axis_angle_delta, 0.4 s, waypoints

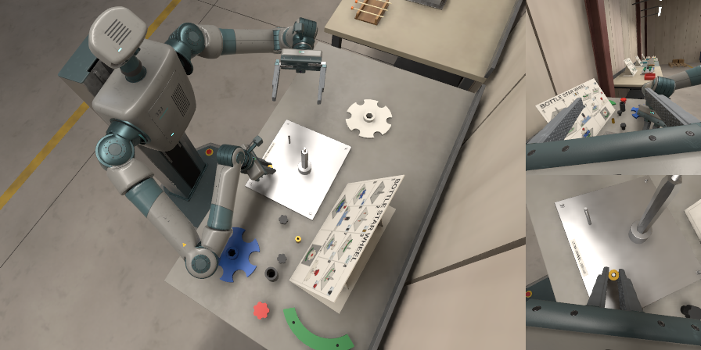R 476 -12 59, 28 36 -89, 79 -61 0, 19. L 538 126 348, 25 -97 -7, -97 -25 3, 128. Base. Camera 780 -458 1204, -25 33 -91, 91 39 -12

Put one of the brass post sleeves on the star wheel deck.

right position: 0.0 0.0 -2.5; rotation: -0.74 0.66 0.14 0.2; gripper: 3.6
left position: 0.0 0.0 0.0; rotation: 0.48 -0.88 0.08 0.1
